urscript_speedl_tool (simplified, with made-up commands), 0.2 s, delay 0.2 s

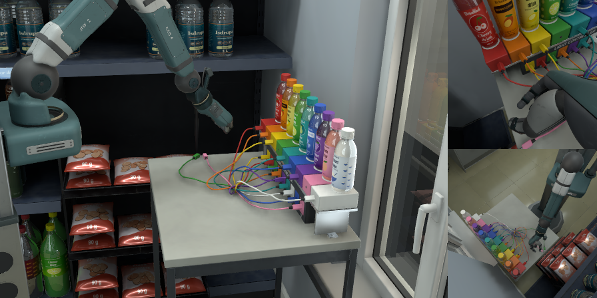R 2 627 1676, 3 67 74, 78 45 -44, 10, tips 15 29 124, 15 65 126, 7 43 74. Base. Camera 752, 1 39 92, 100 -1 0

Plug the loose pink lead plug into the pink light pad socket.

speedl(in_tool([-0.029, -0.027, 0.014, 0.00, -0.39, -0.62]), a=5)
rq_move(228)
set_thumb([0.000, 0.000, 0.000])
set_index([0.000, 0.000, 0.000])
set_middle([0.000, 0.000, 0.000])
set_base([0.000, 0.000, 0.00])
